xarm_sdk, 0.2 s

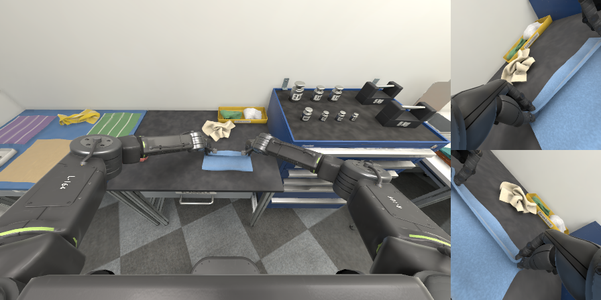R 613 -122 839, 1 0 -100, 99 17 1, 0, tips 13 35 106, 23 41 105, 7 45 107, -9 36 47, -18 35 43. L 622 90 839, 0 0 -100, -98 18 0, 0, tips 12 -29 106, 20 -40 105, 7 -42 107, -9 -36 47, -18 -35 43. Base. Head 0 50. Camera 132 0 1447, 64 0 -77, 0 -100 0
right.set_servo_cartesian([613.5, -122.3, 838.9, 179.6, 0.0, 99.5])
right.set_gripper_position(0)
right.move_thumb(12.9, 34.7, 105.8)
right.move_index(23.0, 41.1, 105.2)
right.move_middle(7.0, 45.3, 107.1)
right.move_ring(-9.0, 36.1, 46.8)
right.move_little(-18.4, 35.2, 42.8)
left.set_servo_cartesian([622.1, 90.3, 839.3, 179.8, 0.1, -100.1])
left.set_gripper_position(0)
left.move_thumb(12.0, -29.3, 105.6)
left.move_index(20.4, -39.8, 104.8)
left.move_middle(7.1, -41.7, 106.7)
left.move_ring(-8.6, -36.2, 46.9)
left.move_little(-18.3, -35.0, 42.6)
base.move(0.0, 0.0, 0.0)
head.move(-0.1, 50.1)

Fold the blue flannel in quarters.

right.set_servo_cartesian([616.8, -122.6, 836.1, 182.7, 0.0, 99.5])
right.move_thumb(14.4, 55.8, 97.8)
right.move_index(17.4, 32.0, 101.4)
right.move_middle(4.5, 34.0, 101.4)
right.move_ring(-8.7, 35.9, 47.0)
right.move_little(-17.9, 34.4, 42.9)
left.set_servo_cartesian([624.6, 91.3, 836.6, 176.7, 0.0, -100.1])
left.move_thumb(14.8, -48.8, 98.8)
left.move_index(17.2, -31.9, 101.2)
left.move_middle(3.9, -31.6, 101.1)
left.move_ring(-9.1, -35.7, 46.6)
left.move_little(-17.7, -34.7, 42.8)
base.move(-0.1, -0.1, 0.0)
head.move(0.0, 50.1)
